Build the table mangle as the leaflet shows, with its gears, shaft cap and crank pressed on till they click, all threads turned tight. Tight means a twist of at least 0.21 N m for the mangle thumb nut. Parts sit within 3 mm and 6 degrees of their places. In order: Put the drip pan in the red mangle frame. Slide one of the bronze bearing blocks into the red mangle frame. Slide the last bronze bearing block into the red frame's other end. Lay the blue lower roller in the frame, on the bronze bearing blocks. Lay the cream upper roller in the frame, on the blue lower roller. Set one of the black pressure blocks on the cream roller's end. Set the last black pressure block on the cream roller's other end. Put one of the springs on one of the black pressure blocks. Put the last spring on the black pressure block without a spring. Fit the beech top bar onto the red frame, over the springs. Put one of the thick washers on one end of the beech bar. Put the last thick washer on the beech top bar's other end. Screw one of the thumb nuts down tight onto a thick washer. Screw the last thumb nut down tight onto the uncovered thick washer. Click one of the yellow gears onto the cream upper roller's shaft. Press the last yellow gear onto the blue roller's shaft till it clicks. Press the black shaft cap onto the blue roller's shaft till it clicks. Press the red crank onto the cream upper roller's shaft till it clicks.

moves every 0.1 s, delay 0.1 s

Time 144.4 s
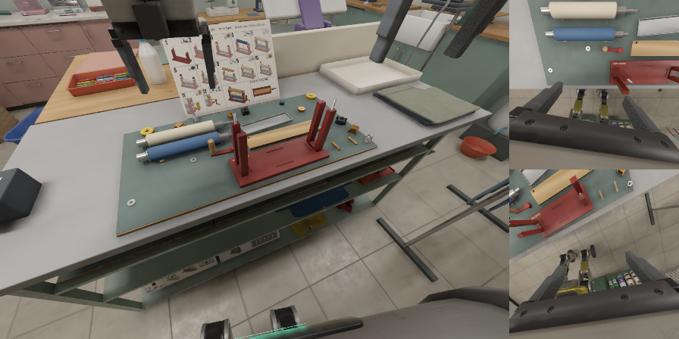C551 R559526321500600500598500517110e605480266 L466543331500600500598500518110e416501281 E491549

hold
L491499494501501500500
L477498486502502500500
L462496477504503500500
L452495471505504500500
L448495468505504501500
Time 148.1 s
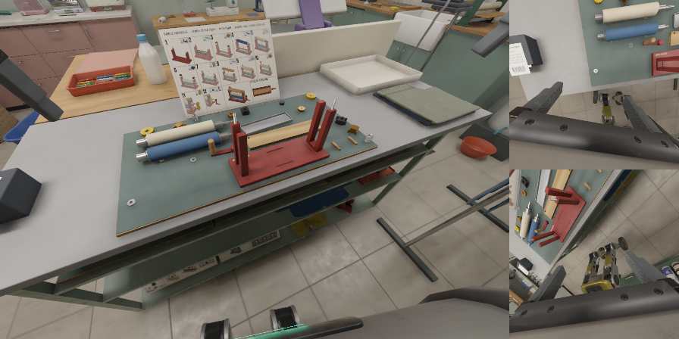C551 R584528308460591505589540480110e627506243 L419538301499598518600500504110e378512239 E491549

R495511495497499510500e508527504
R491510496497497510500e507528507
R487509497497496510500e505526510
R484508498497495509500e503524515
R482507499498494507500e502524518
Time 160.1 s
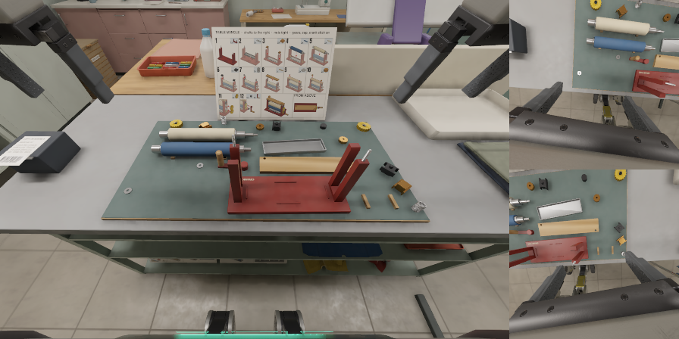C551 R569541317497598517599500515087e621502260 L432538313502598518599500488110e381512259 E500550

R471536527500502501500
R469539528498512504500e478496533
R468539528497522507500
R470536526495529509500
R472532523494533510500
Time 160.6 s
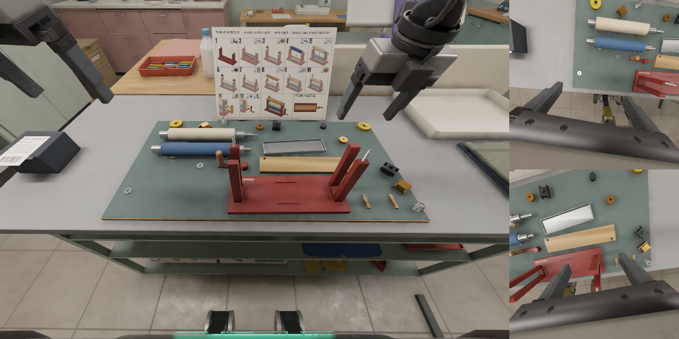C552 R553560331495599514600506493087e609501278 L432538313502598518599500488110e381512259 E500550

R475529521494535510500
R476528520493535509500e478507523
R476527520492535508500e477509523
R476527520491534508500e477511522
R476527520491534508500
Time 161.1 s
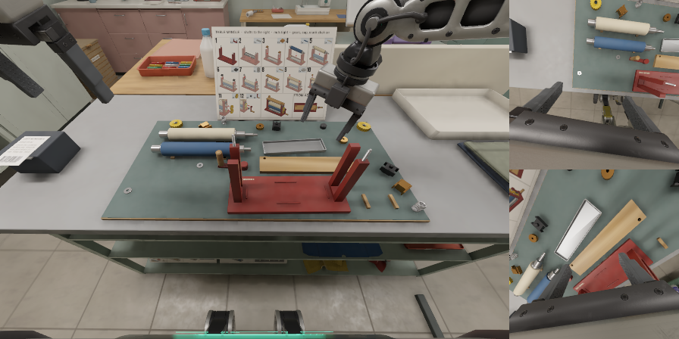C552 R541575341486599507577515438087e599505288 L432538313502598517599500488110e381512259 E500550

R476528520490534507500
R475530522489534506500
R474531523490532505500
R477527519492524504500
R483520514495516503500
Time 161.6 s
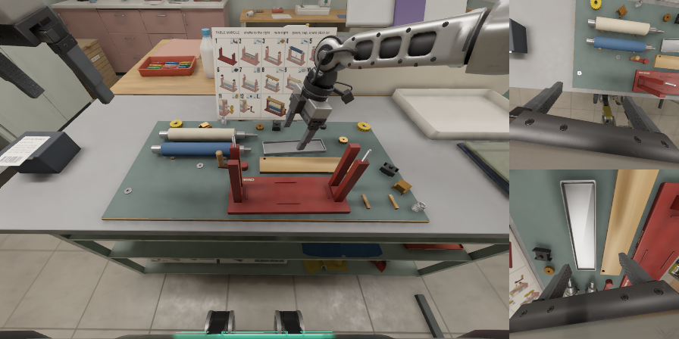C552 R527591353477597499524505403087e584516300 L432538313502598517599500488110e381512259 E500550

R491510508498509501500
R497503503
R500500501500500500500
R500500500
hold
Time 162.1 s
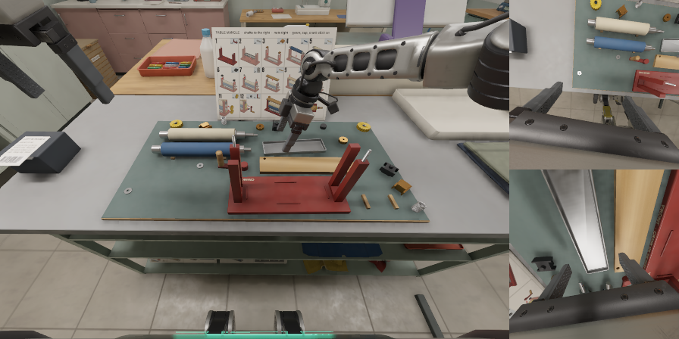C552 R523596357474597498509500400087e577521303 L432538313502598517599500488110e381512259 E500550

hold
hold
R501500500500500500482
hold
R500500500
hold
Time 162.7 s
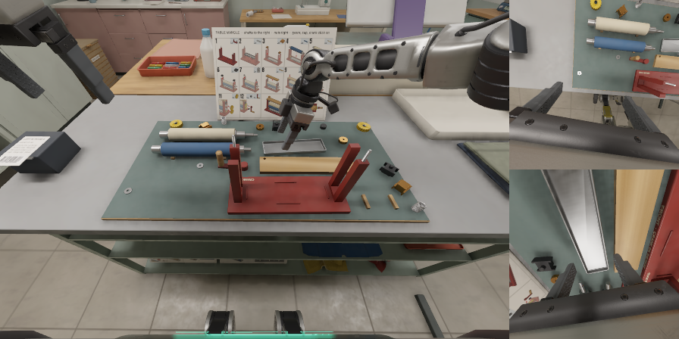C552 R523596357474597498509500400069e577521303 L432538313502598517599500488110e381512259 E500550

R505502501
R515505502
R521509503
R522513502
R516514502
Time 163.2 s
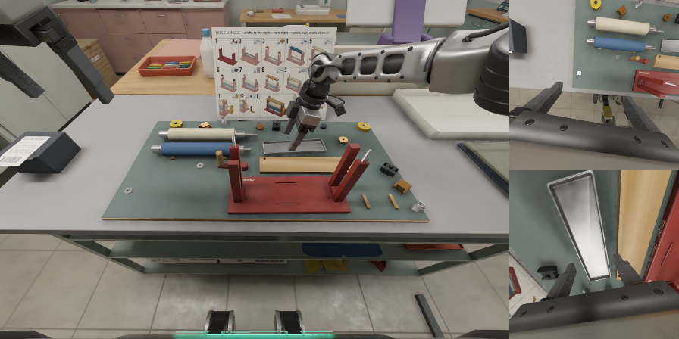C552 R529599358474597497509500400069e580522302 L432538313502598517599500488110e381512259 E500550

R507514501
R501511500501499500500
R500505500
R500501500500500500500
R500500500
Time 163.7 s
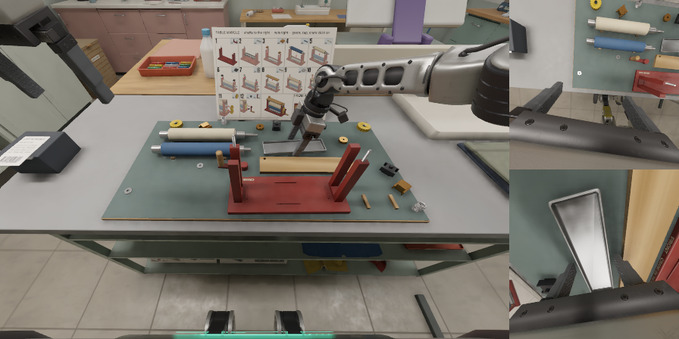C552 R532604358474597498510500400069e582526302 L432538313502598517599500488110e381512259 E500550

R500500500500500500460
R500500500500500500460
R500499500500500500460
R500499500500500500490
R500499500500500500490
R500500500500500500490
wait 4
R500492500e499493500
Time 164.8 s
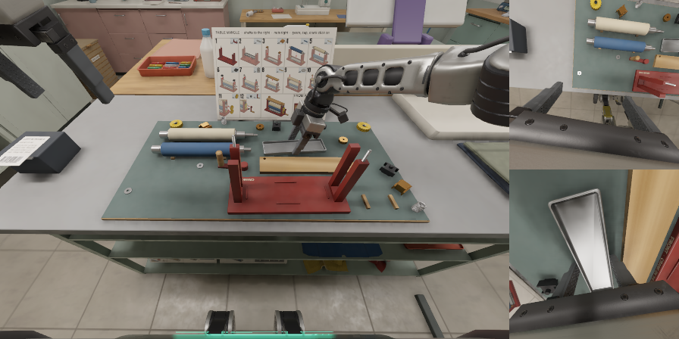C552 R532604358474597498510500400056e582526302 L432538313502598517599500488110e381512259 E500550

R500483500e500487499
R500474500
R500471500
R500474500
R500481500
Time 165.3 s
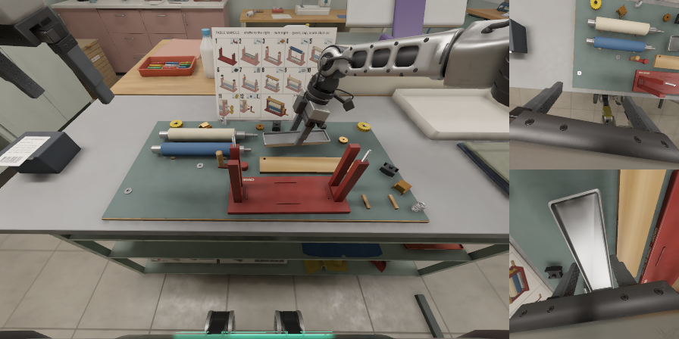C552 R532593358474597498510500400056e583520301 L432538313502598517599500488110e381512259 E500550

R500490500
hold
R500499500
hold
B500500499
B500500494
B500500483
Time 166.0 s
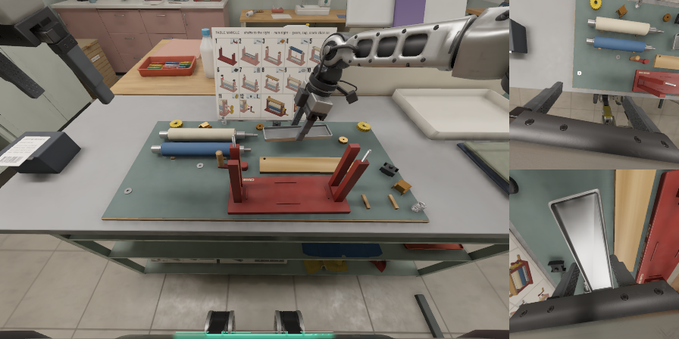C552 R532590358474597498510500400056e583518300 L432538313502598517599500488110e381512259 E500550

B500500470
R501500500 B500500458
R502500500 L501500501 B500500448
L501500501 B500500439
B500500432
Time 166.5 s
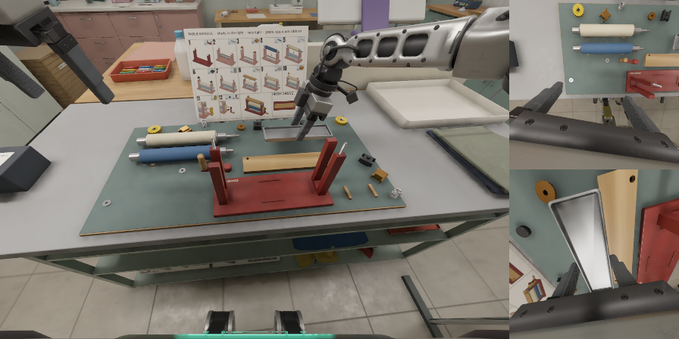C552 R532590358474597498510500400056e586518298 L432538314502598517599500488110e382512263 E500550

L501500500 B500500427
B500500425
B500500424
B500500425
B500500428
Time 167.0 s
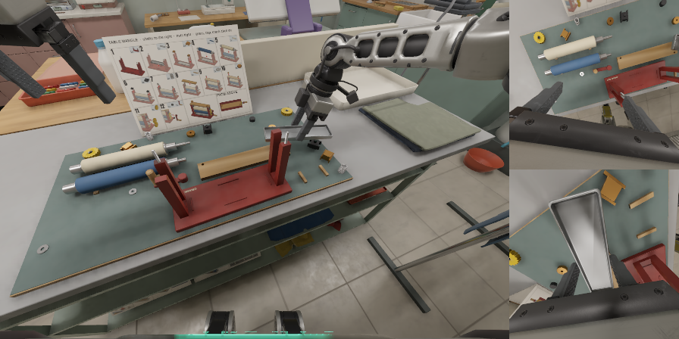C552 R532590358474597498510500400056e584518300 L432538314502598517599500488110e381512260 E500550

B500500434
B500500441
B500500450
B500500461
L499500499 B500500472
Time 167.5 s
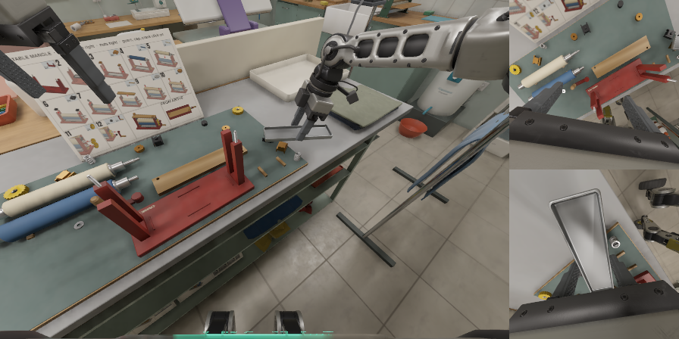C552 R532590358474597498510500400056e585518299 L432538314502598517599500488110e382512261 E500550

R499499500 B500500484
R498499500 L499500499
hold
hold
hold
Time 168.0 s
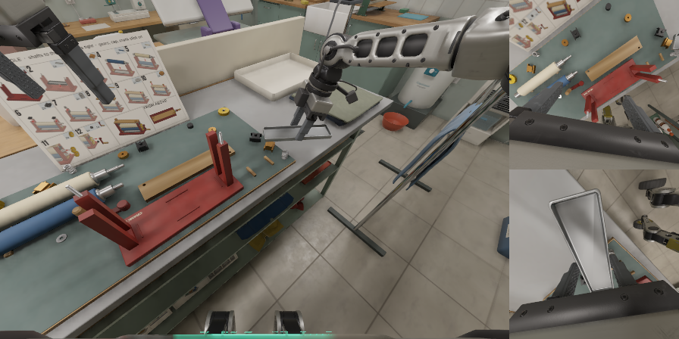C552 R532590358474597498510500400056e583518300 L432538313502598517599500488110e381512259 E500550

hold
R488489496 L489504505499492499500
R475478491 L477509510497483498500
R464467487 L469512512496475496500
R459463485 L467512513496470496500
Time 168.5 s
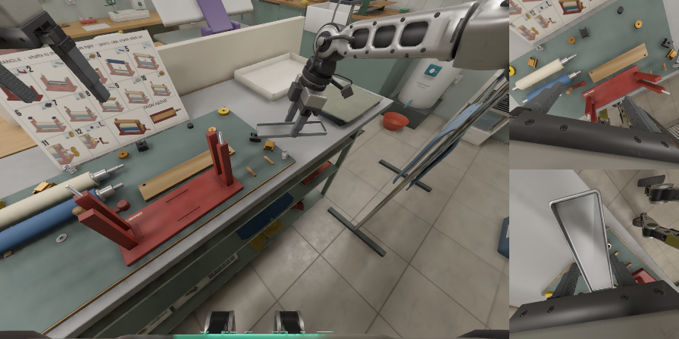C552 R525584355474597498510500400056e582515300 L425541316502599515600498504110e380514258 E500550

R456460484500499500500 L469512513495468497500
R455460484500497500500 L471511513495468498500
R455460484500494500500 L471511512495468498500
R456461483500491500500e467481498 L470511512496467498500
R456464478500489499500 L469512513496467499500e501499502
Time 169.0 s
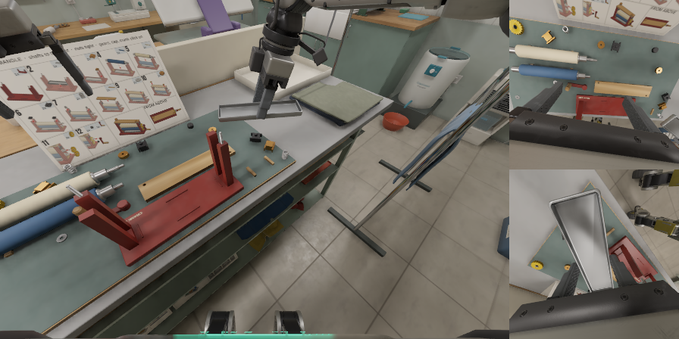C552 R501562346475597496516500401056e570504300 L409547323501600506579495561110e379517258 E500550

R456468473500488499500 L469512514496469500500
R457475466500487500500 L472510512497475501500
R460482459500486500500 L477509509497482501500
R464490452500485500500 L487505506499491500500
R467497448499486500500 L496501502
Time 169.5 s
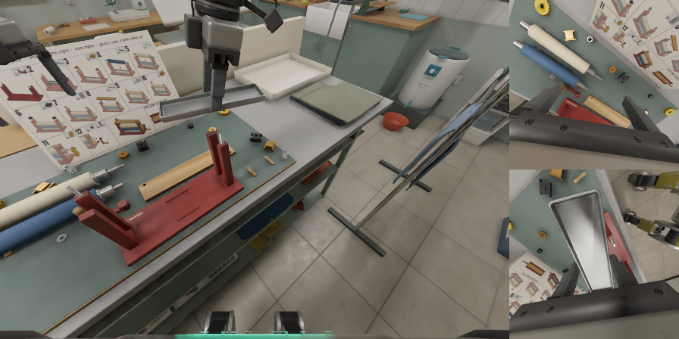C552 R478549328478597491539500408056e554496297 L394553329500600500543500590110e381517260 E500550

R470502446499487501500
R471504446499487501500e484492493
R472505446499488501500
R473505448500490501500
R478504458500492500500
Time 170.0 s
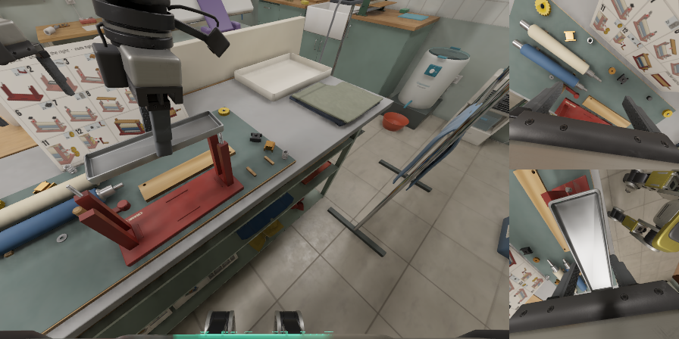C552 R462550298480597485560500420056e545491293 L394553329500600500543500590110e381517261 E500550

R485502470499495500500
R492501485499498501500
R497500495500499501500
R500499500
hold
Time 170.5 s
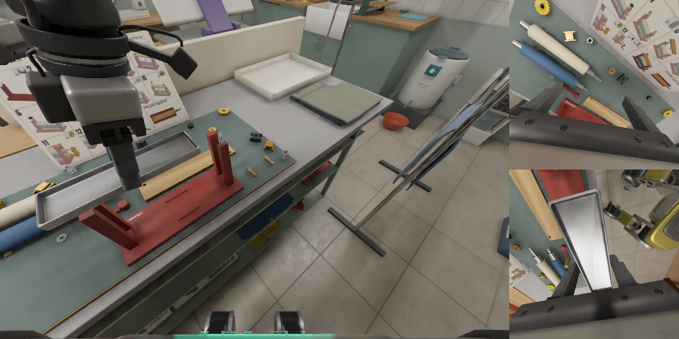C552 R457551287480597483565500424056e539491291 L394553329500600500543500590110e380517261 E500550

hold
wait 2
R500501511
R501503523
R501504529
R500505528
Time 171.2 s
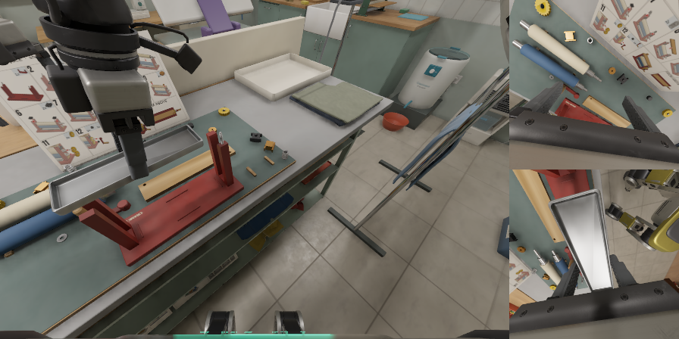C552 R457553295480597483565500424056e539494293 L394553329500600500543500590110e381517261 E500550

R500514522
R500526516500499500500e496513506
R500535509
R500539503
R500542500
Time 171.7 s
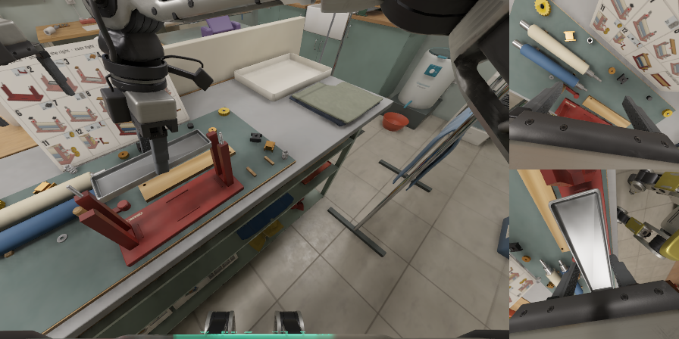C552 R457567303480597483566500425056e537502297 L394553329500600500543500590110e381517261 E500550

R500542500
R500542500
R500541499
R500539499e494518503
R501536500e494516502
